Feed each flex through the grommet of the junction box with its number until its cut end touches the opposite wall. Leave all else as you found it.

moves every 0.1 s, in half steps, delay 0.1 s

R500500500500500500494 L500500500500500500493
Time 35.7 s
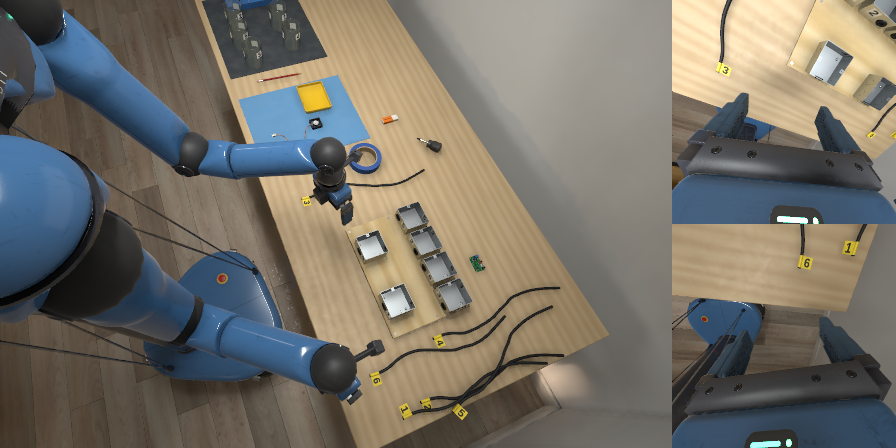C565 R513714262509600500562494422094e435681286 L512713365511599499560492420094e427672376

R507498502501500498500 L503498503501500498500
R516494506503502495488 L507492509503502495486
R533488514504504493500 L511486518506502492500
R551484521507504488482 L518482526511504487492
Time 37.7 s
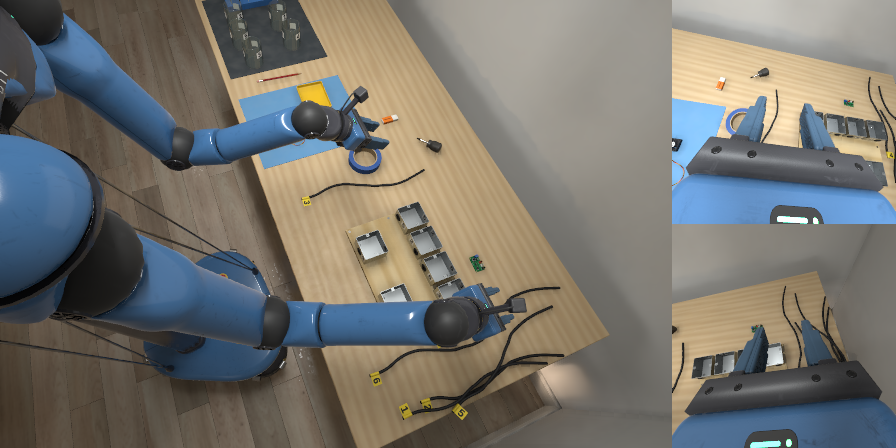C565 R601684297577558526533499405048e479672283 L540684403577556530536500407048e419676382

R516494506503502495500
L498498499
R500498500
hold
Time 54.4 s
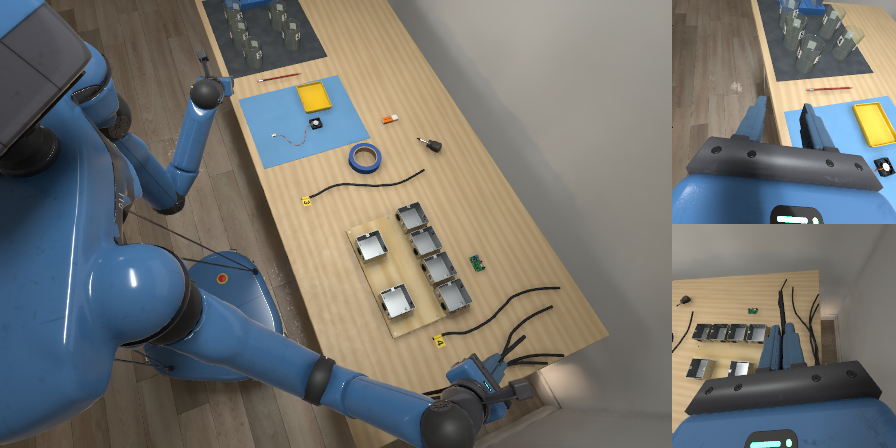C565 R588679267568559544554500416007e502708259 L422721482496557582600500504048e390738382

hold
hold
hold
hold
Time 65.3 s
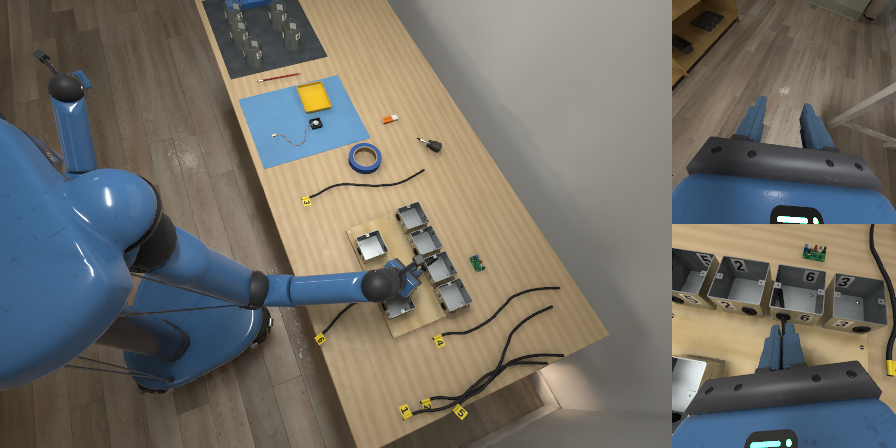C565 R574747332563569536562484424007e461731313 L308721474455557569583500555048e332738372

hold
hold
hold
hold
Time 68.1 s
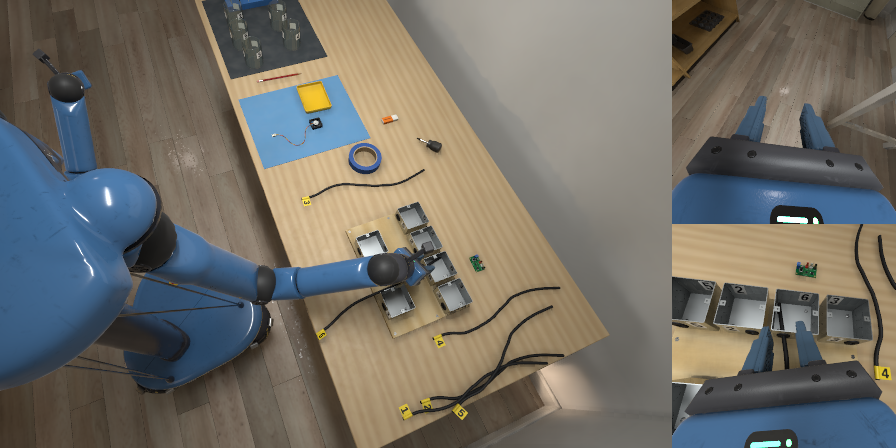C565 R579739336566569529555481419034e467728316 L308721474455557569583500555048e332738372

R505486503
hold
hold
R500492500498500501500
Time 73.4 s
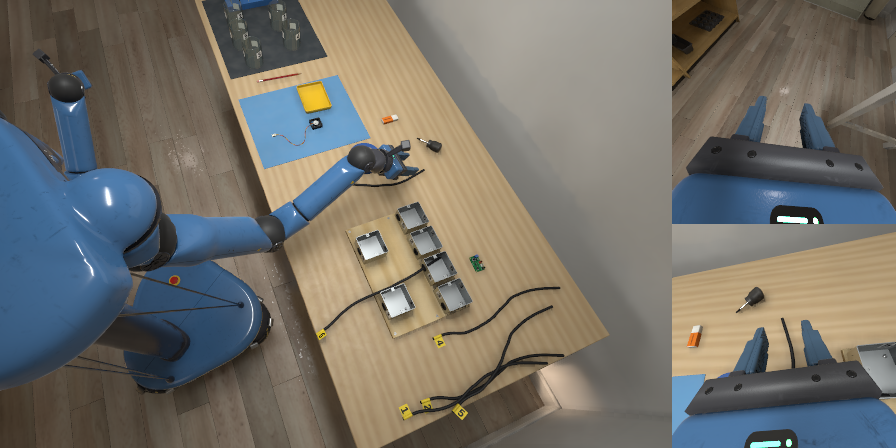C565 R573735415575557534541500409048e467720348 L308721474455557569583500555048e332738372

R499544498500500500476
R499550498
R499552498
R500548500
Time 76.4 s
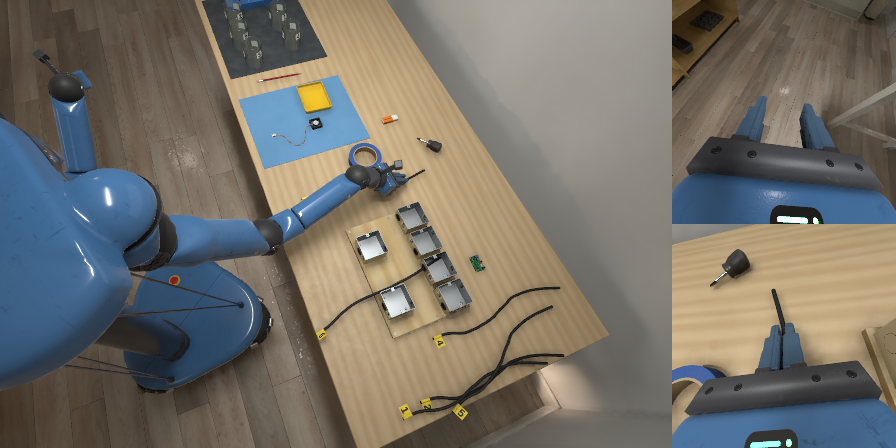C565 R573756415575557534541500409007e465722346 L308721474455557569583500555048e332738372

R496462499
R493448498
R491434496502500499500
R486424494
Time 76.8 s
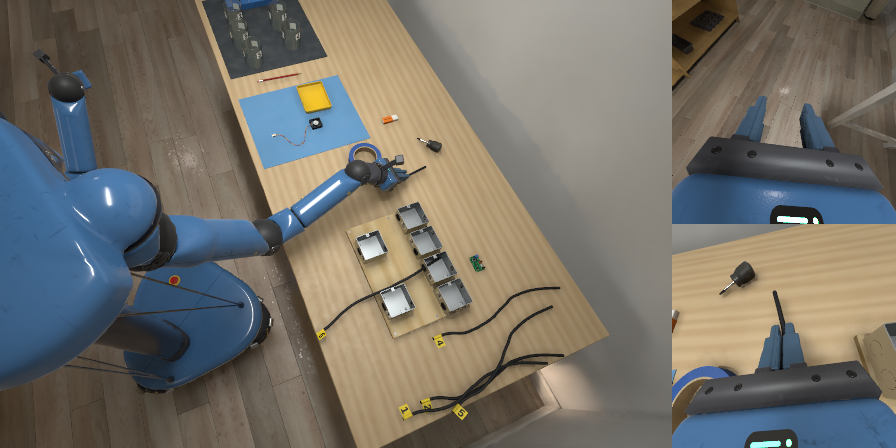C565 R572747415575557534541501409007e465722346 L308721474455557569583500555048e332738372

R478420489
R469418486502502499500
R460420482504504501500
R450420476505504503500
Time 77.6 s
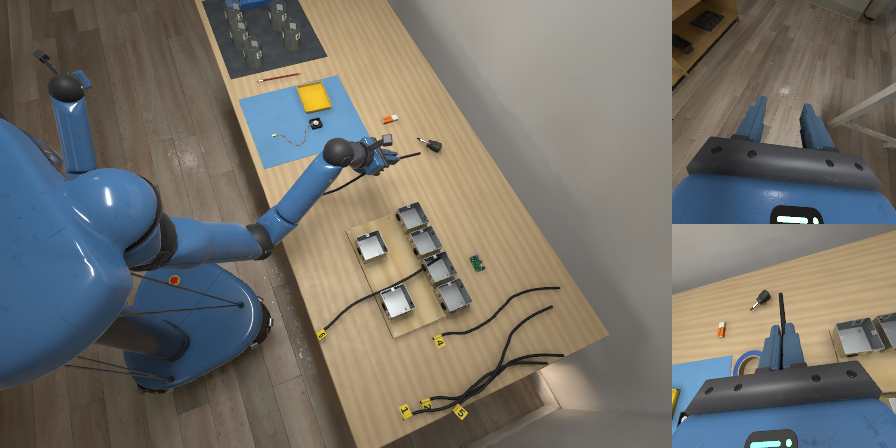C565 R552712406575556535537508407007e459726344 L308721474455557569583500555048e332738372

R446414476507508504500
R452410478507506504500
R460412482505506505500
R472422487505504503500
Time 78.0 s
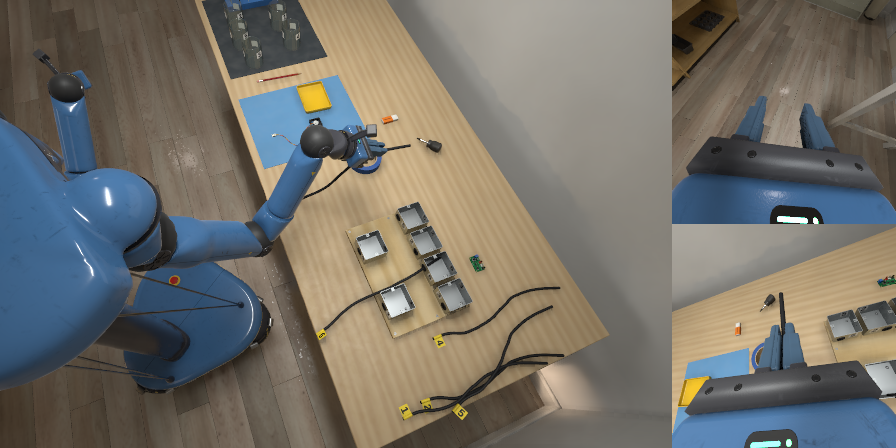C565 R541693401575556535532515407007e462723349 L308721474455557569583500555048e332738372

R481434491505504503500
R488454493
R491472496
R495486497
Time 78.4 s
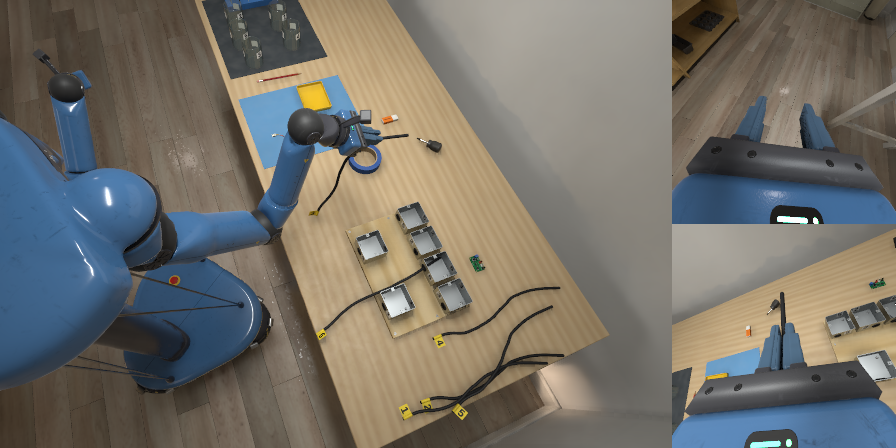C565 R536680399575556535530518406007e466718354 L308721474455557569583500555048e332738372

hold
hold
hold
hold
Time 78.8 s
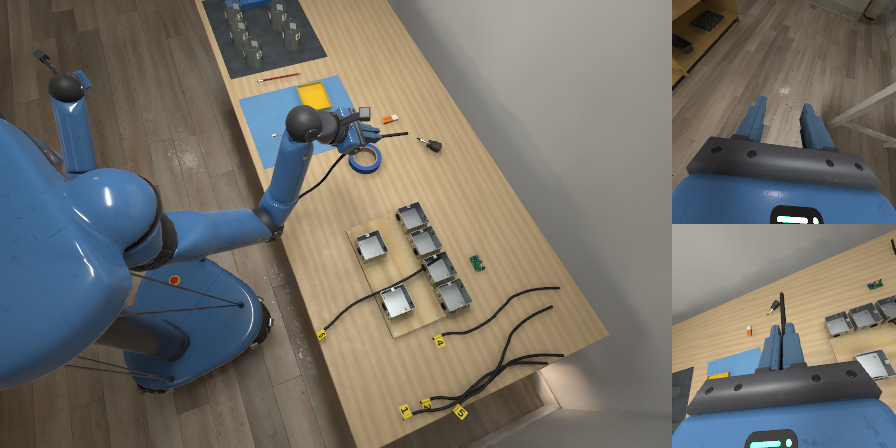C565 R536679399575556534530518406007e466718354 L308721474455557569583500555048e332738372

hold
hold
hold
hold
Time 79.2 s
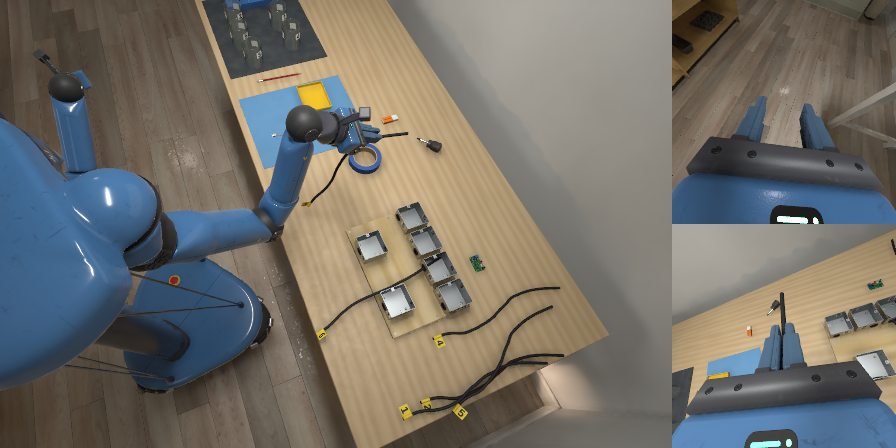C565 R536679399575556534530518406007e466718354 L308721474455557569583500555048e332738372

hold
hold
hold
hold
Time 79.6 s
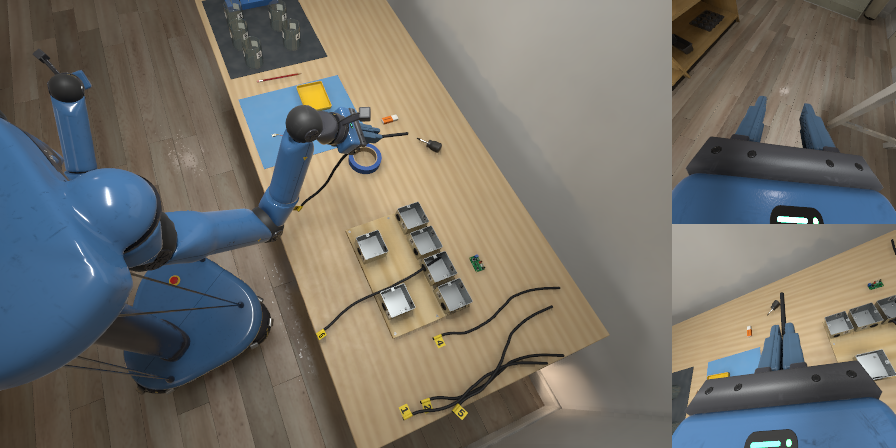C565 R536679399575556534530518406007e466718354 L308721474455557569583500555048e332738372

hold
hold
hold
hold
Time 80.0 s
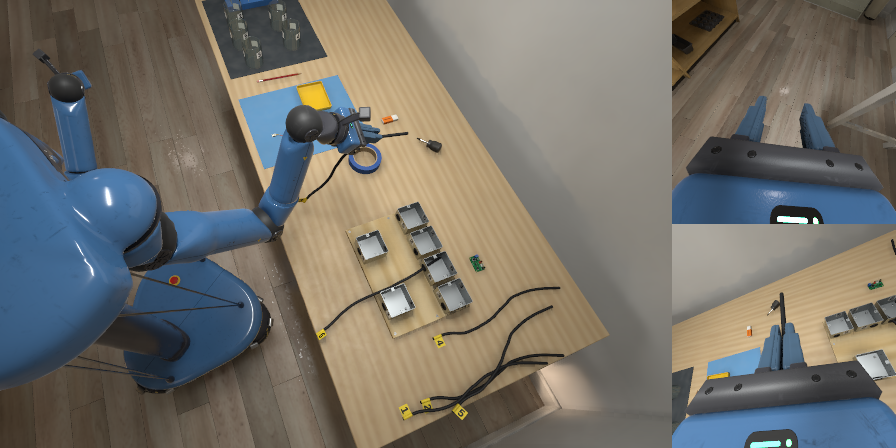C565 R536679399575556534530518406007e466718354 L308721474455557569583500555048e332738372

hold
hold
hold
hold
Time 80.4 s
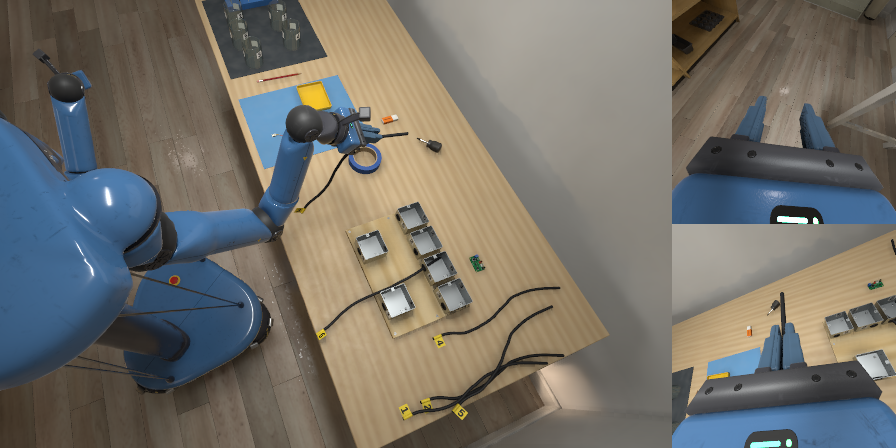C565 R536679399575556534530518406007e466718354 L308721474455557569583500555048e332738372

hold
hold
hold
hold
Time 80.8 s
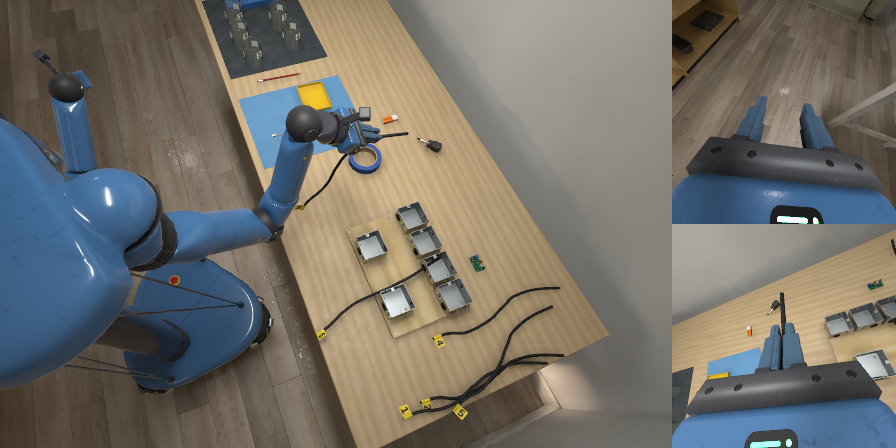C565 R536679399575556534530518406007e466718354 L308721474455557569583500555048e332738372

hold
hold
hold
hold
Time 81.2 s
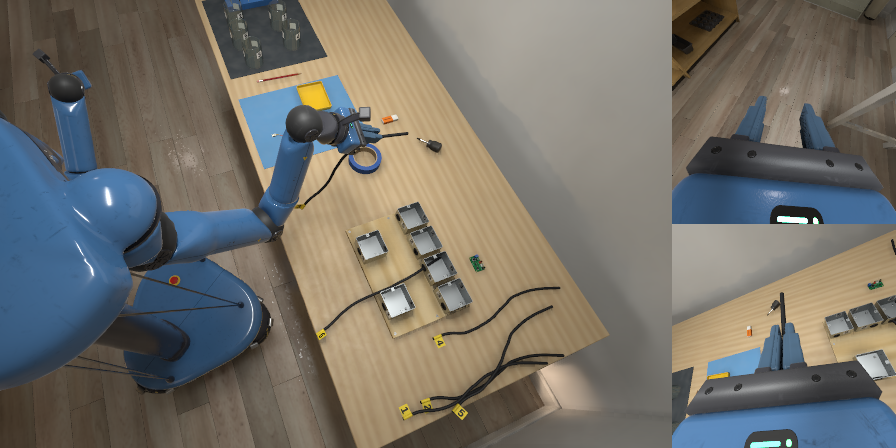C565 R536679399575556534530518406007e466718354 L308721474455557569583500555048e332738372

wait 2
B500499500
B498496500
B495491500
B492486500
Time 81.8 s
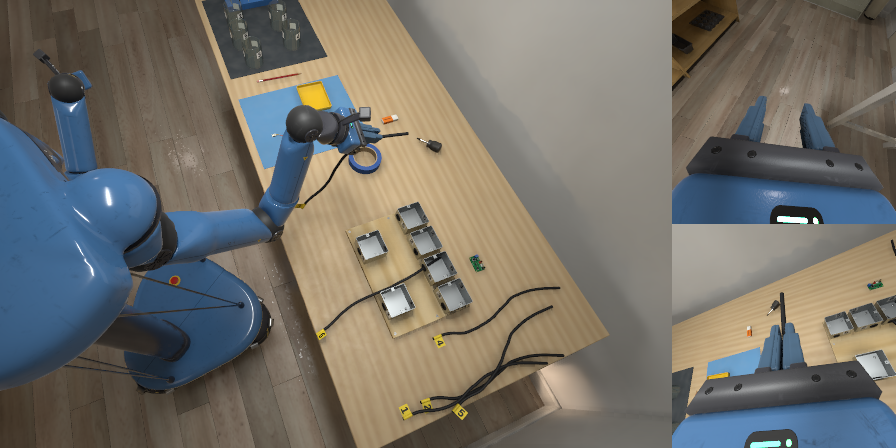C565 R537679398575556534530517406007e467718352 L308721473455557568583500555048e333738370

B490482500
B488478501
B486474501
B484470500
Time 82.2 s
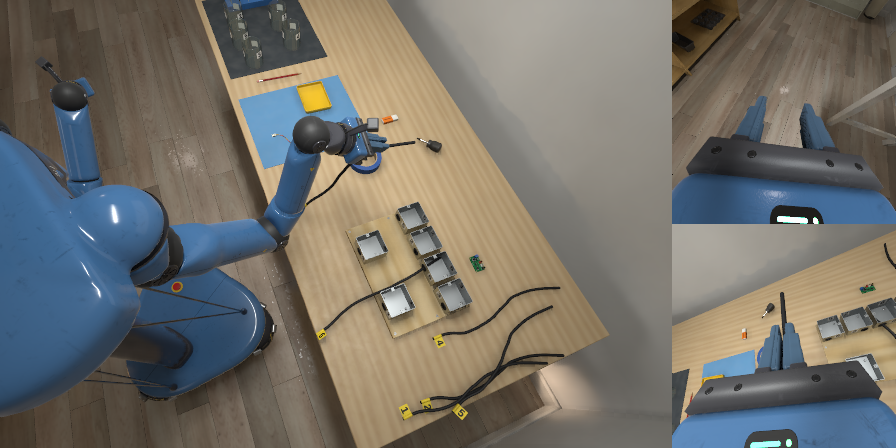C565 R541679389575556535530518406007e472718343 L313721464455557568583500555048e339738361

B482466500
B480463500
B478460500
B477458500
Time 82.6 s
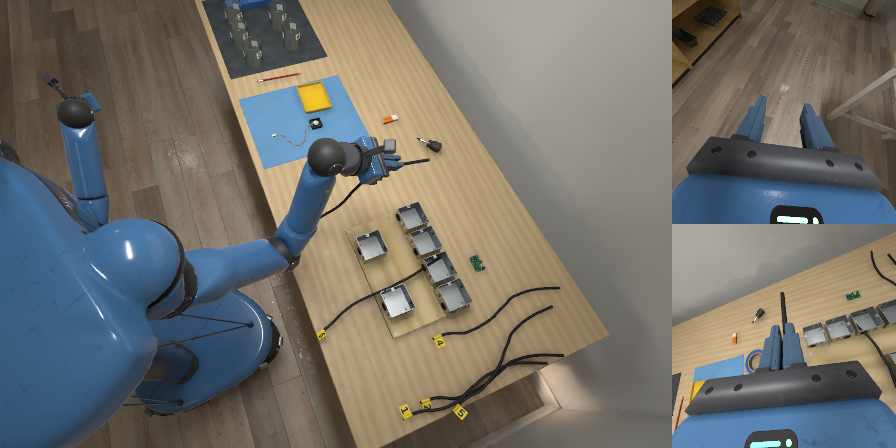C565 R550679374575556534530517406007e482718327 L322721449455557568583500555048e348738345

B476456501
B475454500
B474453500
B474452500
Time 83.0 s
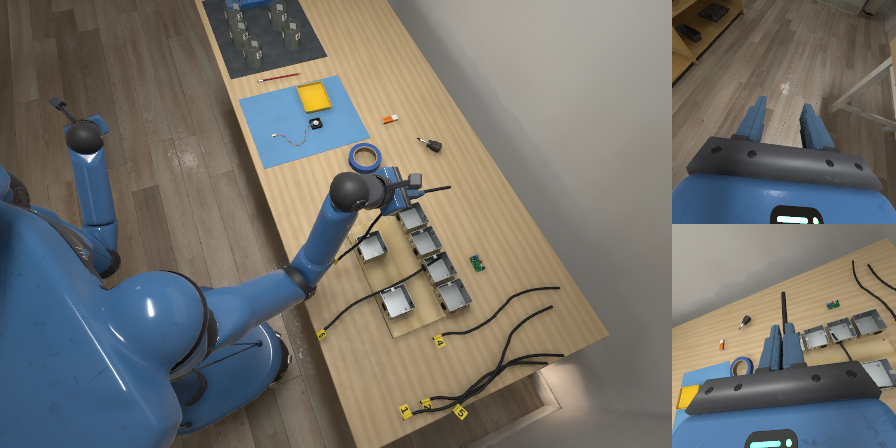C565 R562679355575556535530517406007e493718307 L333721430455557568583500555048e359738325

B474452501
B473451501
B474452500
B475453500
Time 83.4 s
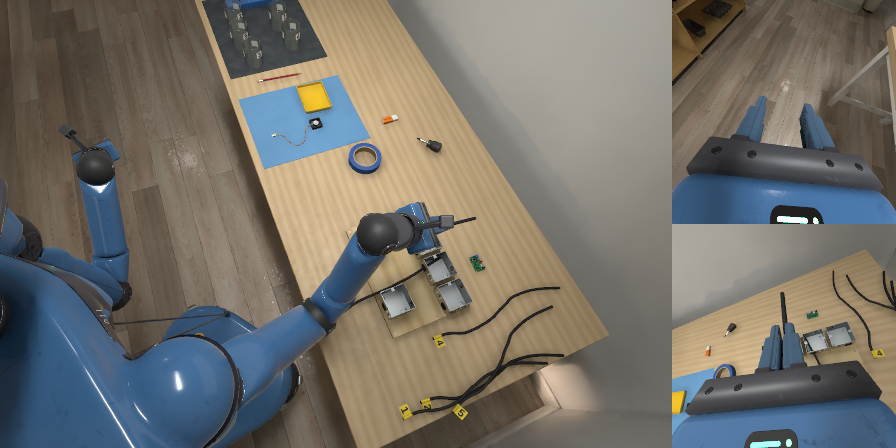C565 R574679333575556535530518406007e505718286 L345721408454557568583500556048e371738304

B475455500
B476457500
B477459500
B479461501
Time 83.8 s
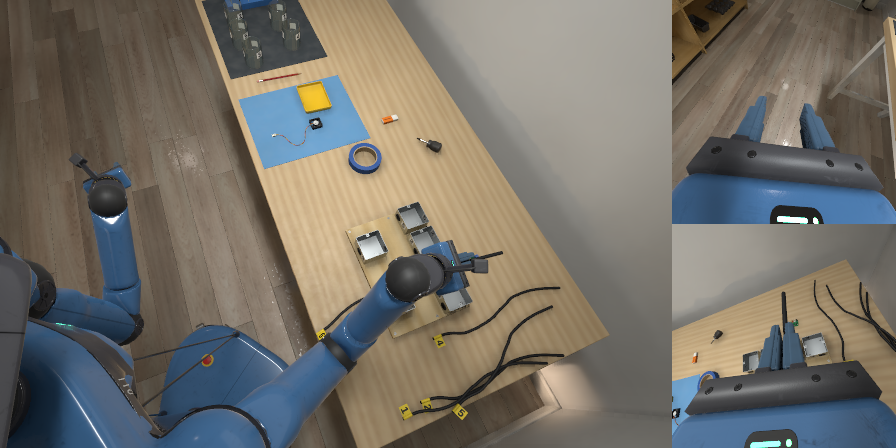C565 R585679314575556535530518406007e516718267 L357721388454557568583500556048e382738284

B480463500
B482467500
B484471500
B487475500
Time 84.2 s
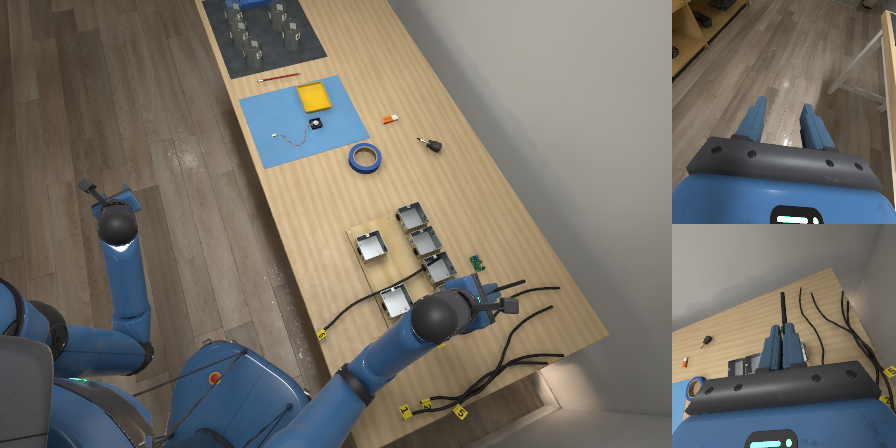C565 R594679298575556535530518406007e525718252 L366721373454557568583500556048e391738270

B489479500
B491483501
B493488500
B495492500
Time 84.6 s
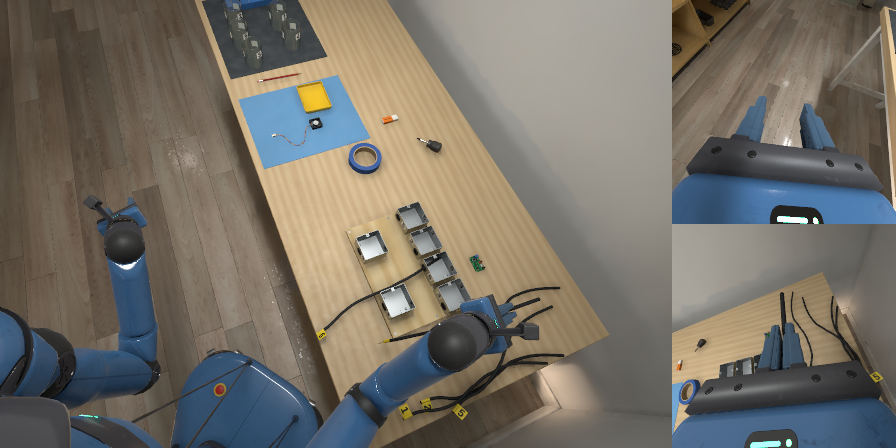C565 R599679290575556535530518406007e529718244 L370721364454557568583500556048e395738262

hold
hold
hold
hold
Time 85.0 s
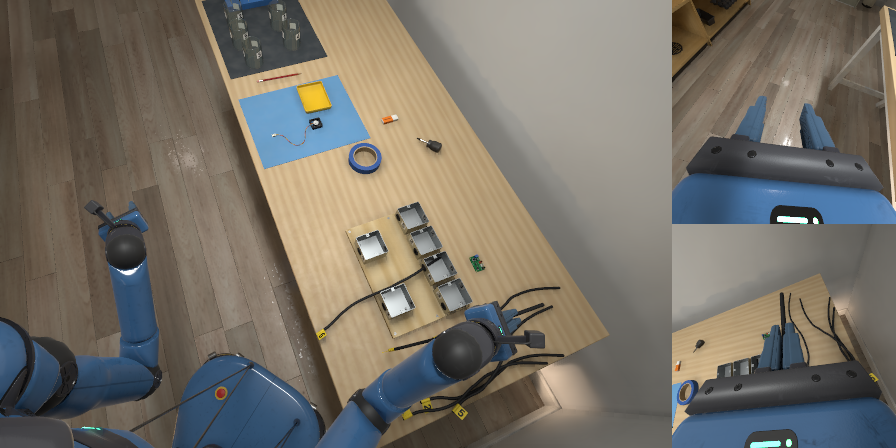C565 R600679289575556535530518406007e530718243 L371721363454557568583500556048e396738261

hold
hold
hold
hold
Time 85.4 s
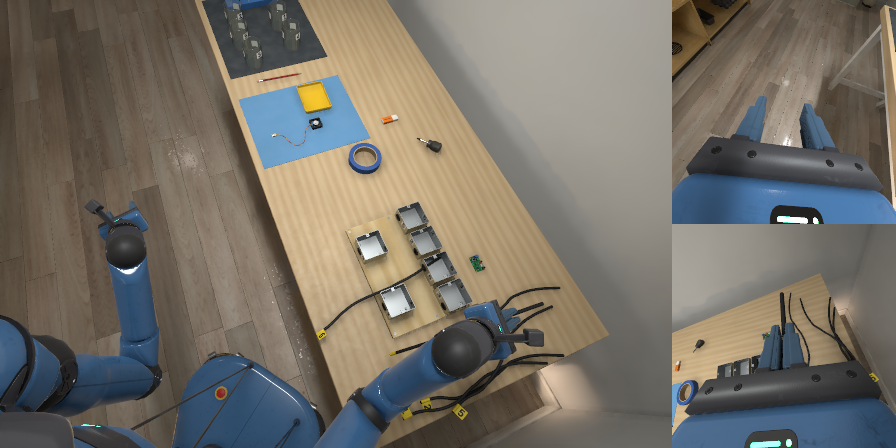C565 R600679289575556535530518406007e530718244 L371721363454557568583500556048e396738261

hold
hold
hold
R492498500
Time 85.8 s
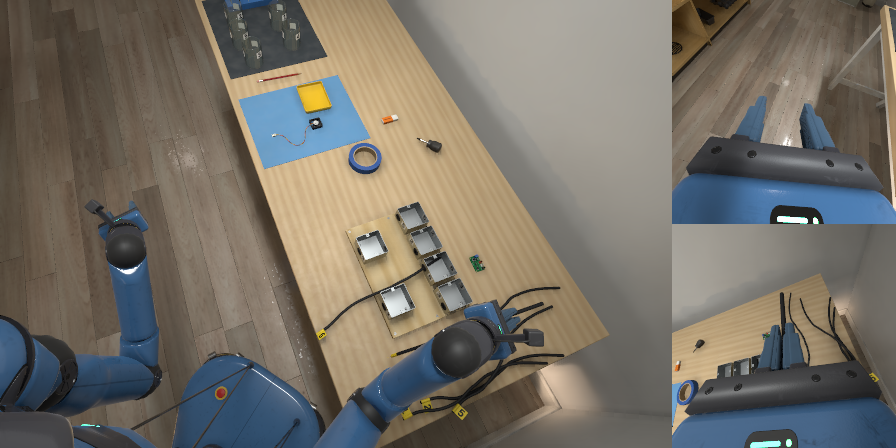C565 R600679289575556535530518406007e530718244 L371721363454557568583500556048e396738261

R480498501499500498500
R462500504496498495500
R446498507496496493500
R427498508495496491500
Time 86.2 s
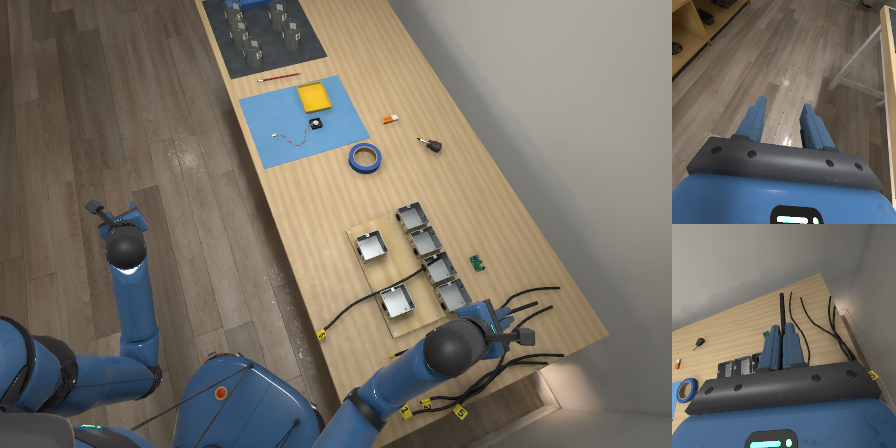C565 R594679289576555535532515407007e525720244 L371721363454557568583500556048e396738261

R413498509493496489500
R403500510493496489500
R397504510493496489500
R403516508492496492500
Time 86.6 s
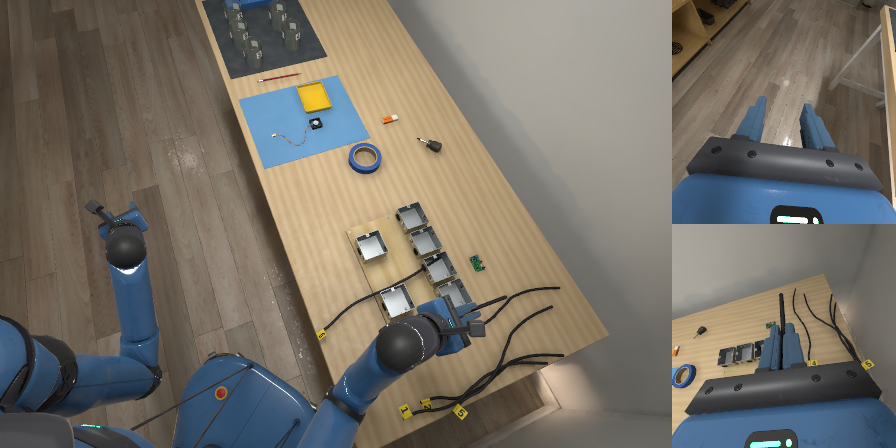C565 R574679292579550535536509407007e510725246 L371721363454557568583500556048e396738261

R414530505492496494500
R428546501493496498500
R441562496495498504500
R455578494494500508500
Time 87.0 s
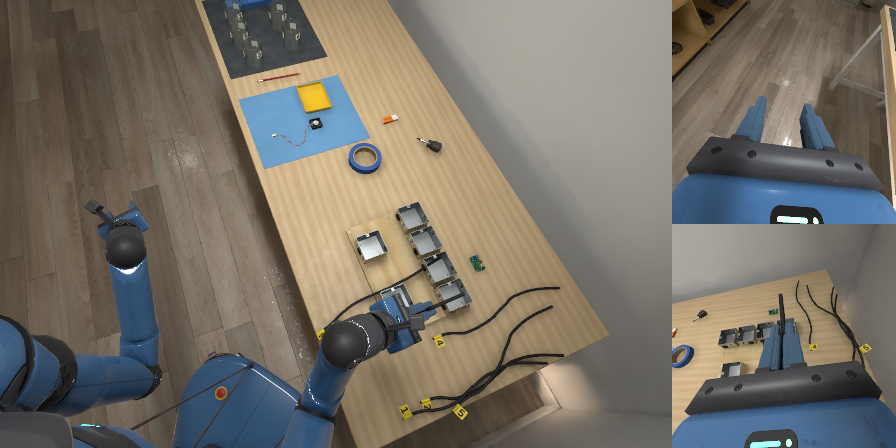C565 R556687292580549535539502408007e498731237 L371721363454557568583500556048e396738261

R466590491494500510500
R477594492494498510500
R488592495494498510500
R502588501496500509500
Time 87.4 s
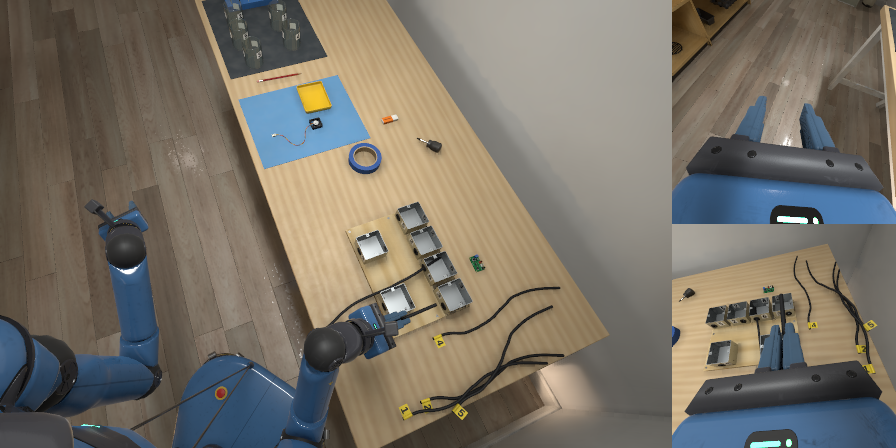C565 R549707291576555533539501408007e492737221 L371721363454557568583500556048e396738261

R517582508498500507500
R531574514499500504500
R542566517
R547560518501500502500
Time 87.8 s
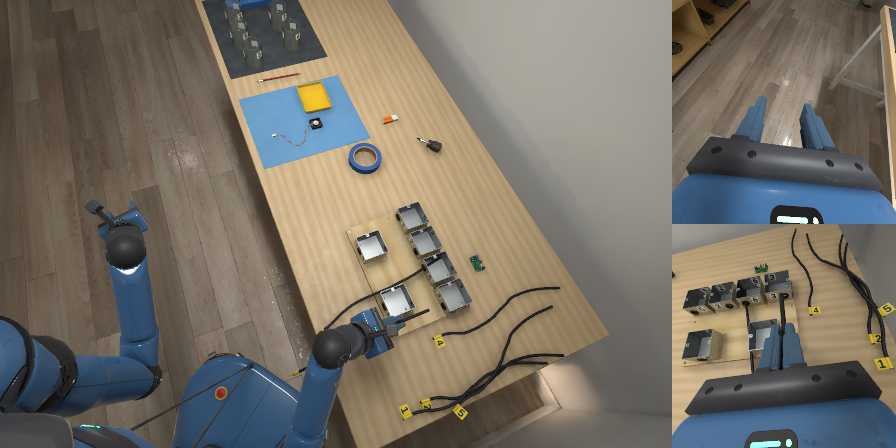C565 R554725293574559532539501408007e491738213 L371721363454557568583500556048e396738261

R544554517
R537548515
R530544512
R521538509
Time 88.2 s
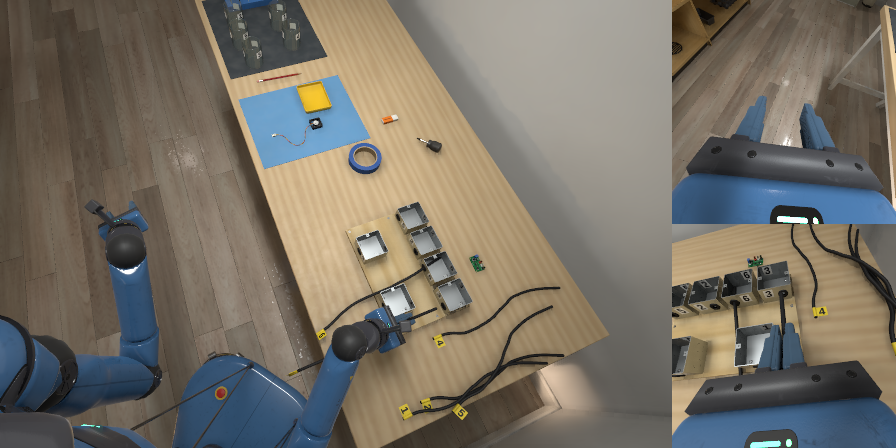C565 R563737297573560532539501408007e492738212 L371721363454557568583500556048e396738261

R511532503
R504526501
R502518501
R502512501
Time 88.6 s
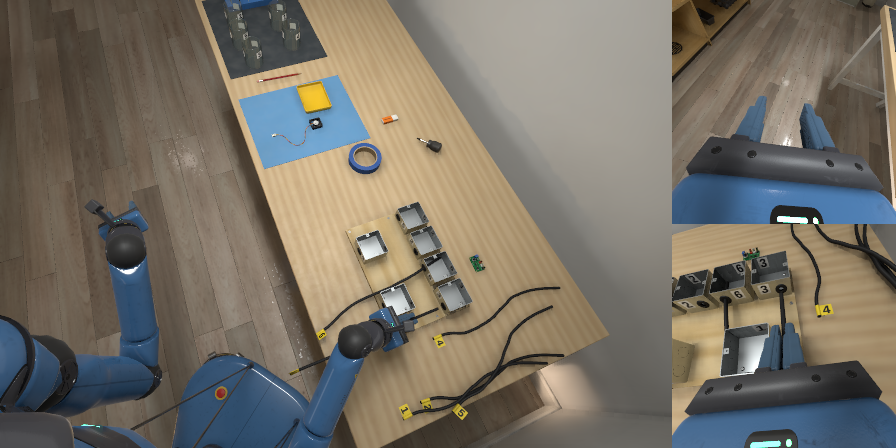C565 R565744297574560532539501408007e491738211 L371721363454557568583500556048e396738261

R502508499
hold
R500500500
hold
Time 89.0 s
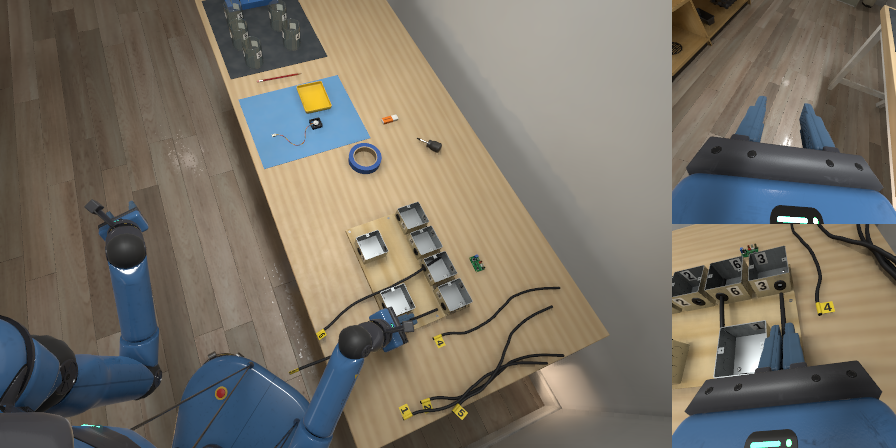C565 R566745297574560532539501408007e491738211 L371721363454557568583500556048e396738261

hold
R505498503
R509498504499500498500
R512498505
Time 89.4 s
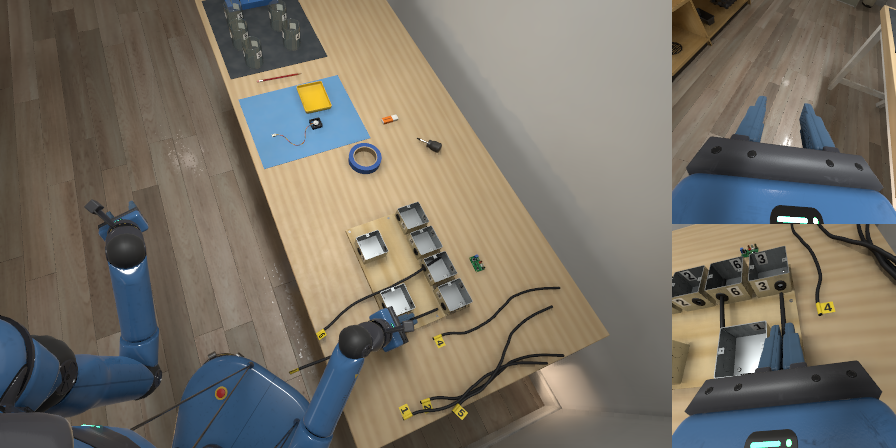C565 R566745298574560532539501408007e492738212 L371721363454557568583500556048e396738261

R511498503
hold
hold
R500500500
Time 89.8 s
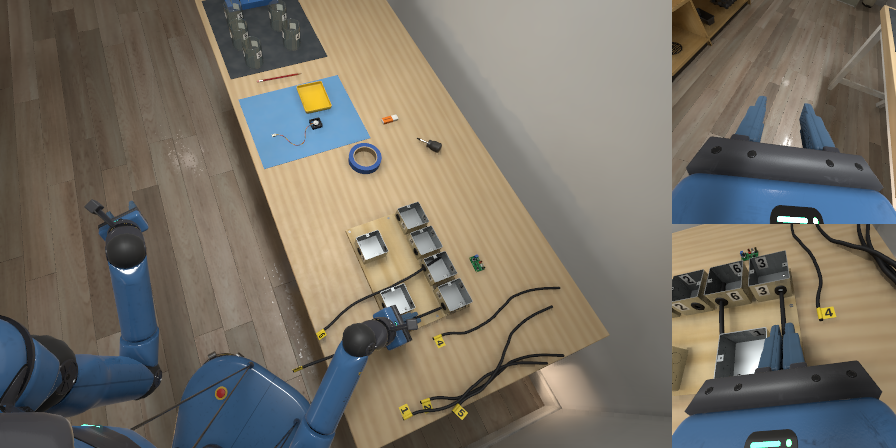C565 R568745298574559532539501408007e492738212 L371721363454557568583500556048e396738261

hold
hold
R501498502502498499500
R503498503
R507500502
